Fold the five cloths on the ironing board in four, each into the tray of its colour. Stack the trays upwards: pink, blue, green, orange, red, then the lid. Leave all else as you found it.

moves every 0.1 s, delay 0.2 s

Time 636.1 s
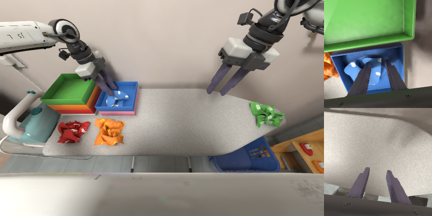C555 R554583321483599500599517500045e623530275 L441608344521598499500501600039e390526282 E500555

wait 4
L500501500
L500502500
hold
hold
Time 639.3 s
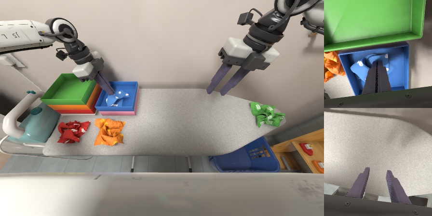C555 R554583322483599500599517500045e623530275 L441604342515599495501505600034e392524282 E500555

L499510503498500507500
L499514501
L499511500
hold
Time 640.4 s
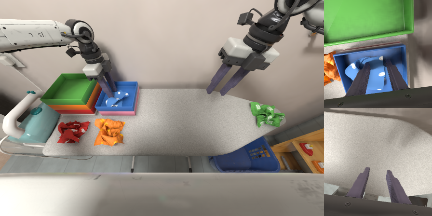C555 R554583321483599500599517500045e623530275 L441609343505600492500508600043e397525287 E500555

L500502499
L500502499
L500502500
hold
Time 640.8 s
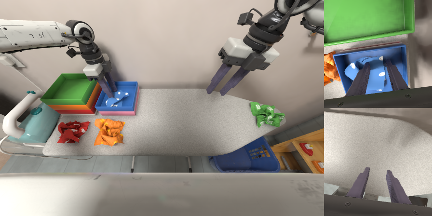C555 R554583322483599500599517500045e623530275 L441609343505600492500508600043e397525287 E500555

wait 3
L500502499500500500490
L500502497499500500490
L500502495499500500490
L500502495
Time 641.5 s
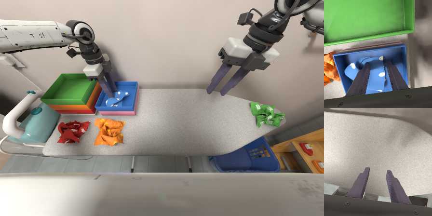C555 R554583322483599500599517500045e623530275 L441610342505599491500509600043e397525287 E500555

L500502495499500500500
L500502495
L500502496499500500490
L500502496498501500490
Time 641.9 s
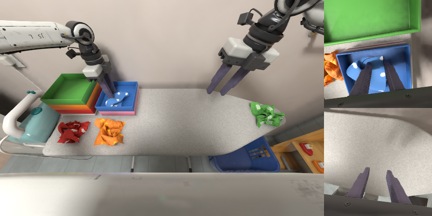C555 R554583322483599500599517500045e623530276 L441609341505599490500510599033e397525287 E500555

L499502495498501500490
L500502496499500500490
L499503497499500500492
L499503498499500500492
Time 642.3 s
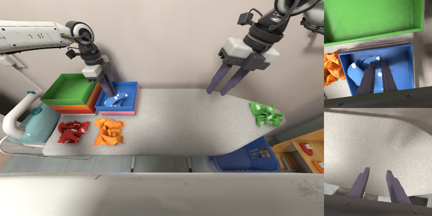C555 R554583322483599500599517500045e623530275 L441609339505599488501512599016e396525287 E500555

L499505498499500500495
L499505498500500500495
L498507499
hold
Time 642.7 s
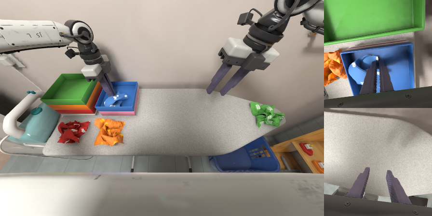C555 R554583322483599500599517500045e623530276 L441608339506599488501512599008e396525287 E500555

hold
L498496501501500500500
L497490501502500499500
L497488502504499497500
L499485503505499497500
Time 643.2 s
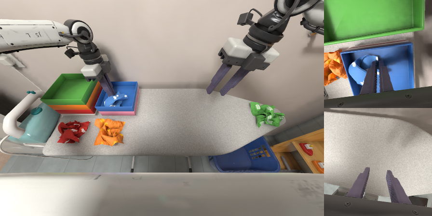C555 R554583321483599500599517500045e623530275 L441606339506599489501511599003e395524285 E500555

L499483504505500497500
L499484503504500497500
L498486503503499497500
L499487503503499498500
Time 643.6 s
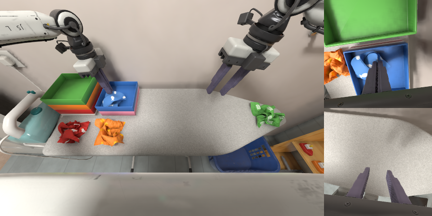C555 R554583322483599500599517500045e623530275 L440600340511599496500504600003e391522281 E500555

L499493502502500499500
hold
L500500500
hold
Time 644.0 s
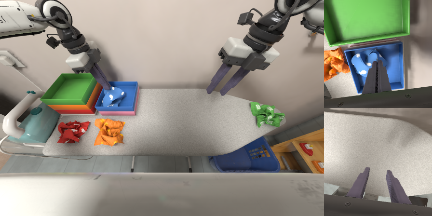C555 R554583322483599500599517500045e623530275 L439596341513599499500501600003e389521279 E500555

R500500500499500500503 L500498500
R501500499497504499500 L500491500
R503501499495508498504 L500483500
R504500499494510498500 L501478500
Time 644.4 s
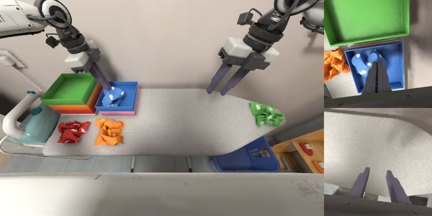C555 R554583321484599499599516498048e623530276 L439594341513599499500501600003e389521279 E500555

R504500499494511498503 L502477499
R503500499494511498500 L502476499e502488497
R503500498493512498503 L501475499
R503500498492512497500 L502475498
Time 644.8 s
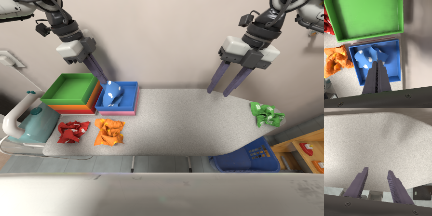C555 R556583321486599491597512478055e621529278 L440583341513599500500501600003e390517278 E500555

R502501498492512497503 L502475498
R501500498492513497500 L502475498501500499500
R501500499492514498500 L503474498
R500500499493514500500 L504474498500500500500
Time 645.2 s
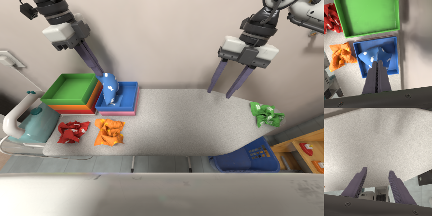C555 R557583320488598482592505461058e618529280 L441573340514599500500500600003e391513277 E500555

R499501499493514502500 L505474498
R498501499493514504500 L507473497500500501500
R497501500494514505503 L509472496500500502500e511484500
R496501500495515506500 L512471496e514482501
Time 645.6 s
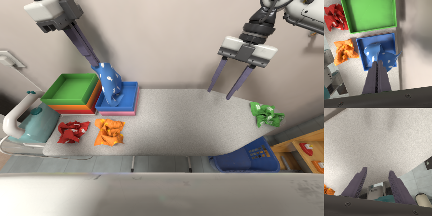C555 R556583319479594474580501440058e618530281 L444560339513599500500500600003e393508277 E500555

R496501500494515507500 L514471495500500501500
R495501501494515507500 L517473495500500501500
R494501502494515506500e508503491 L518475494500500502500
R494501502495515506500 L520479493
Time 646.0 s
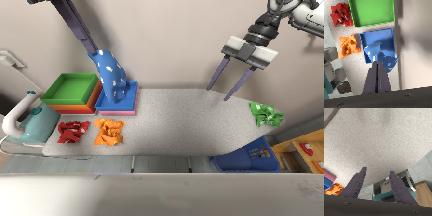C555 R554583320466590473566502425061e621532278 L449549337511599500500500600003e399501278 E500555

R494501501495514507500 L521483493500500501500
R494502501494514507500 L521489494500500501500
R494501502495514507500 L523494494500500501500
R493501503496513508500 L524498493499500502500
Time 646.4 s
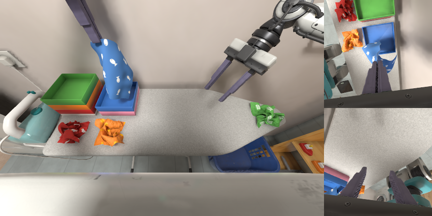C555 R551584321450583475545500411061e624535275 L459541334509600500500500600003e406497279 E500555

R491501503497513510500 L526500492500500502500
R490500502498512510500 L529501491500500502500
R489500502499512509500 L530501491500500502500
R488500503498512509500 L532502491500500502500e523491503
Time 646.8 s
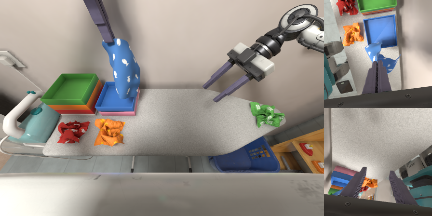C555 R548584322436575481529501404061e628538269 L470541331506600500500500600003e413494281 E500555

R488500503498511509500 L533503491500500502500
R488500503498510509500 L533504491500500502500
R488500503498510509500 L533505491500500502500
R489501503499509508500 L532506491
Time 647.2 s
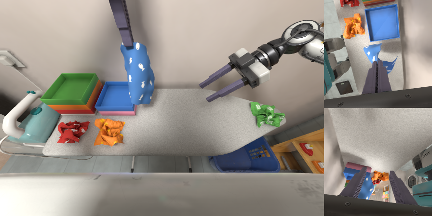C555 R543584323425565491512501401061e632541264 L484542327502600500500500600003e423491283 E500555

R490501503499508507500 L529506492500500501500
R494500501499505504500 L517504495
R498500500
hold
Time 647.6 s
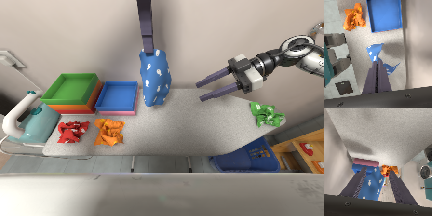C555 R538585324418557499501500400061e633543261 L495545324500600500500500600003e432490285 E500555

hold
hold
hold
L500500500
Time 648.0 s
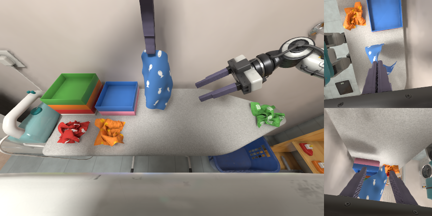C555 R538585324418557499501500400061e633543261 L495545324500600500500500600003e432490285 E500555

hold
hold
hold
hold
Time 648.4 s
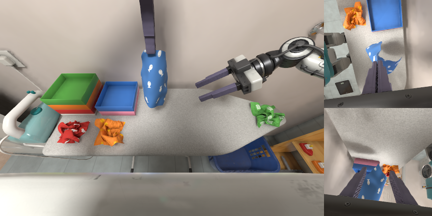C555 R538585324418558499501500400061e633543261 L495545324500600500500500600003e432490285 E500555

hold
hold
hold
L499500500500504500500
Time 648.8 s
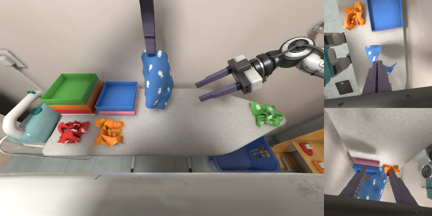C555 R538585324418558499501500400061e633543261 L495545324500600500500500600003e432490285 E500555

L498500500500509500500
L498501500500511500500
L498501500500511500500
L498501500500512500500
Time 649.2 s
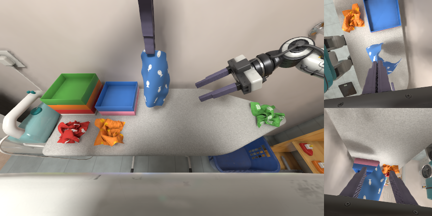C555 R538585324418558499501500400061e633543261 L495545324500600500513500599003e431491286 E500555

L497501500500513500500
L497501500500513501500
L497501500500514501500e498500500
L498501500500514500500
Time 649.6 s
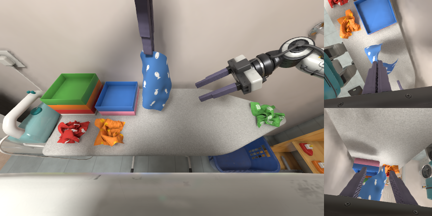C555 R539585324418558499501500400061e633543261 L494545324500600500532500595003e430492287 E500555

R500500500 L497501500500514500500
L497501500500515500500
L497501500500515500500
L497501500500515500500
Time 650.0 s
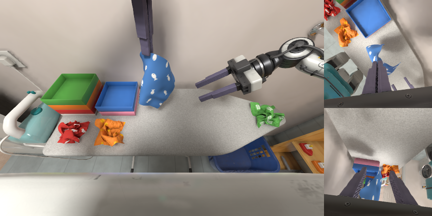C555 R539585324418558499501500400061e633543261 L492546324500600500550500587003e429494287 E500555

L497501500500515500500
L497501500500515500500
L497501500500515500500
L497501500500515500500
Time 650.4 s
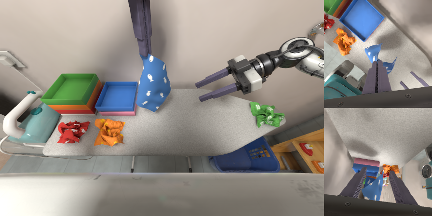C555 R538585324418558499501500400061e633543261 L491546324500600500568500573003e427495288 E500555

L497501500500514500500
L497501500500514500500
L497501500500514500500
L498501500500513500500e499500500
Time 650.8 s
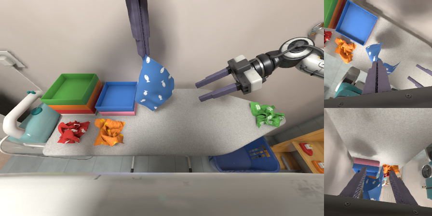C555 R538585324418558499501500400061e633543261 L490547324500600500583500556003e425497289 E500555

L498501500500513500500
L498500500500512500500
L497500500500511500500
L498501501500511500500
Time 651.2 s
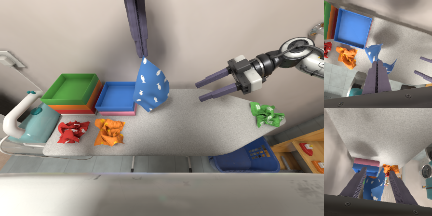C555 R538585324418558499501500400061e633543261 L489547324500600500592500539003e424498289 E500555

L498501500500510501500
L499501500500506501500
L500500500
hold
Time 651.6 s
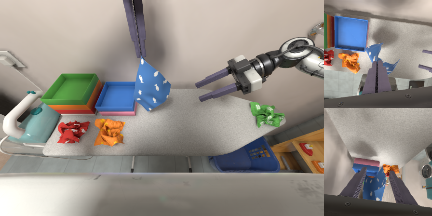C555 R538585324418558499501500400061e633543261 L488547324500600500597500526003e424499290 E500555

hold
hold
hold
hold
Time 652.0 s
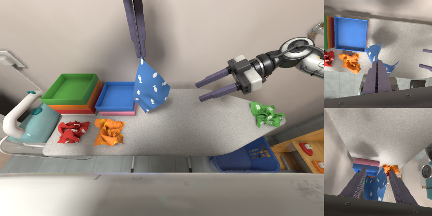C555 R538585324418558499501500400061e633543261 L488547324500600500597500526003e424499290 E500555

hold
hold
hold
hold
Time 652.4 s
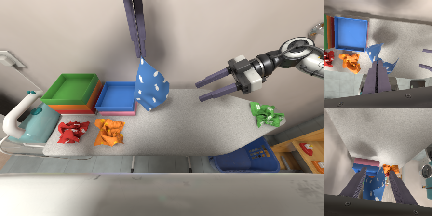C555 R538585324418558499501500400061e633543261 L488547324500600500597500526003e424499290 E500555

hold
hold
hold
hold
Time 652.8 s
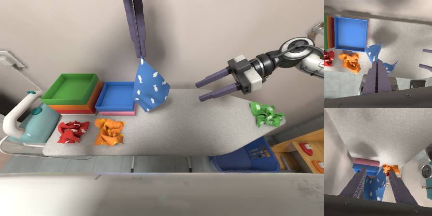C555 R538585324418558499501500400061e633543261 L488547324500600500597500526003e424499290 E500555

hold
hold
hold
hold
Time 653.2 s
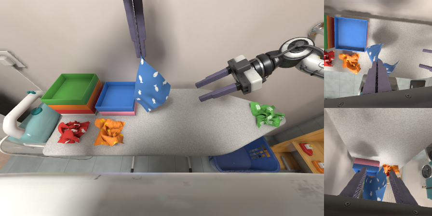C555 R538585324418558499501500400061e633543261 L488547324500600500597500526003e424499290 E500555

hold
hold
hold
hold
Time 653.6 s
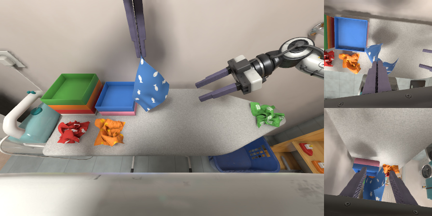C555 R538585324418558499501500400061e633543261 L488547324500600500597500526003e424499290 E500555

hold
hold
hold
R499499500500500500497
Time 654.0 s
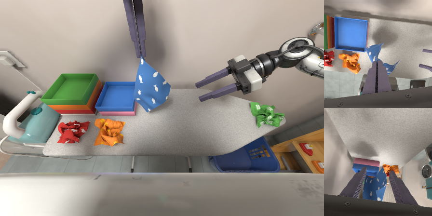C555 R538585324418558499501500400061e633543261 L488547324500600500597500526003e424499290 E500555

R495496498499499500500 L500500500500503500500
R489493496497497499500 L500500500500506500500
R486490495496495499500 L500500500500508500500
R485489496496494499500e491494517 L499500500500508499500
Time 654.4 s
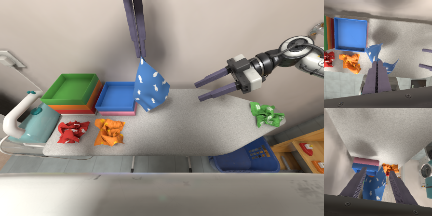C555 R536583323419558496503498400058e632543263 L488547324499600500598500522003e424499290 E500555

R484489495495494499500e490492518 L500500500500508499500
R483488494495495499497 L500500500500509500500
R483487494495495500500 L500500500500510500500
R483487494495494500500 L500500500500510500500
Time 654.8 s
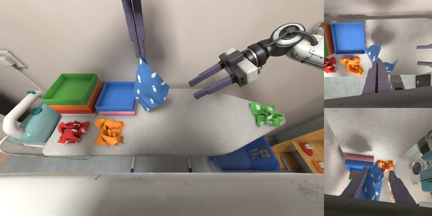C555 R528577320420558484512490401055e628540270 L488547324500600500600500507003e424500290 E500555

R483487494495494499500 L500500500500509500500
R483487495495494499497 L500500500499509500500
R483487494495494500500 L500500500499510500500
R483487494495494500500 L500500500500510500500
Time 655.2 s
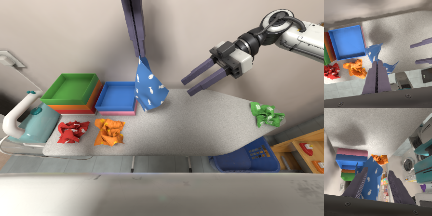C555 R521572318423558472521482404052e622538278 L488547324501600500600499493003e424501291 E500555

R484488495495494499500 L500500500500509500500e500496497
R485489495495495499500 L500500500500508500500
R487490495496496499500 L500500500500507500500
R489491496497496500497 L500500500500506500500
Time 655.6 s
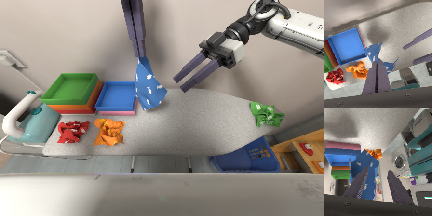C555 R514566315427556462529474408052e614536285 L488547324501600500598499479003e424500291 E500555

R493494498 L499500500500504500500
R497498499499499500500
hold
hold
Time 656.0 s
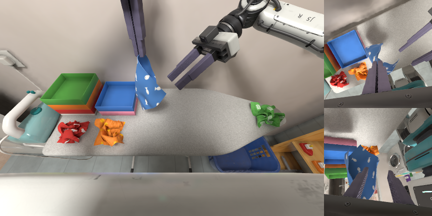C555 R511564314428555458532472409049e611535288 L488547324500600499597499474003e424501291 E500555

hold
hold
hold
hold
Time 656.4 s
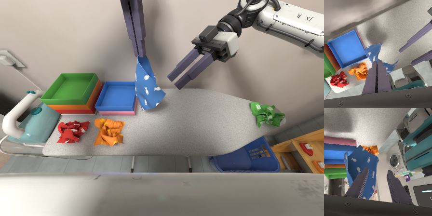C555 R511564314428555458532472409049e611535288 L488547324500600499597499475003e424501291 E500555

hold
hold
hold
hold
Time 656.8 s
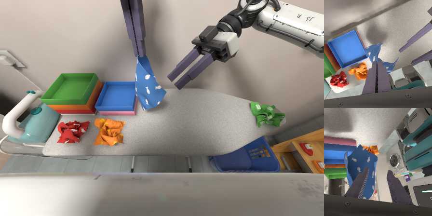C555 R511564314428555458532472409049e611535288 L488547324500600499597499475003e424501291 E500555

hold
hold
hold
hold
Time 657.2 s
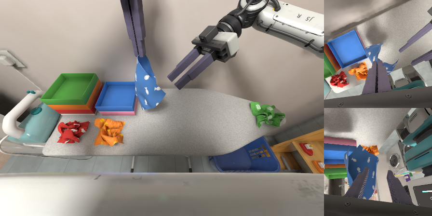C555 R511564315428555458532472409049e611535288 L488547324500600499597499475003e424501291 E500555

R495504498
R490507496500500500496
R486510494
R485510493500500500493
R485510493e496501503
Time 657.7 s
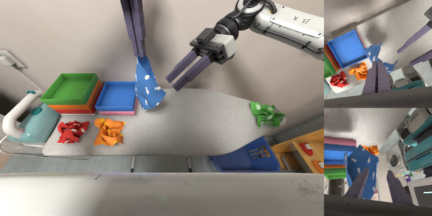C555 R509566313428555458532472409049e610536289 L488547324500600499597499475003e424501291 E500555

R485510494e497500502
R486509495
R489509495 L500500500
R494505497
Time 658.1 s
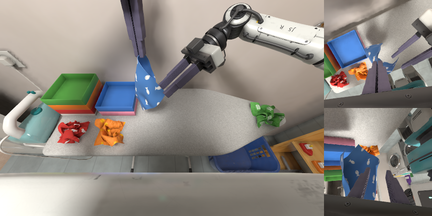C555 R502571311428555458532472409042e607537291 L488547324500600500597499475003e424501291 E500555

R498501499501500500497
hold
R500499500500500500500
R500500500499500500497
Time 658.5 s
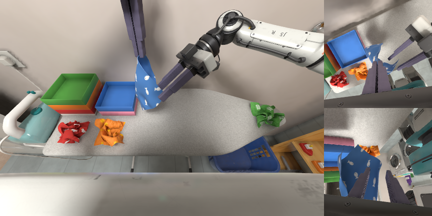C555 R500573309428555458532473409042e607538291 L488547324500600499597499475003e424501291 E500555

hold
hold
hold
hold
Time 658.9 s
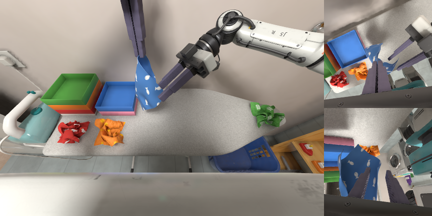C555 R500573309428555458532472409039e607538291 L488547324500600500597499475003e424501291 E500555

R500500500501500500461
hold
R500500500500500500500
hold
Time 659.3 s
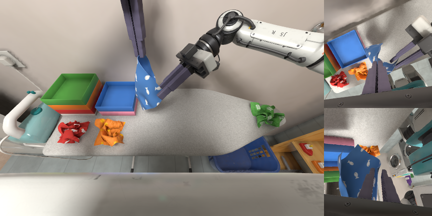C555 R500573309428555458532473409002e607538291 L488547324500600500597499475003e424501291 E500555

R500500500
hold
hold
hold
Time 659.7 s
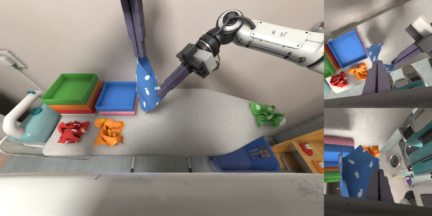C555 R500573309428555458532472409002e607538291 L488547324500600499597499475003e424501291 E500555

hold
hold
R501500501 L500500500500499500500
R503499503501501498500 L501501501500495500500
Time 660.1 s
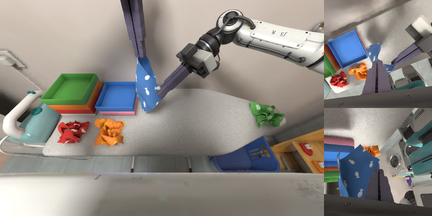C555 R500573309428555458532472409002e607538291 L488547324500600499597499475003e424501291 E500555

R506499505502501496500 L501501501499491500500
R508499506503501494500 L502501501499489500500
R509500507503502494500 L502501502499488500500
R509499507503502494500 L502502503499487500500
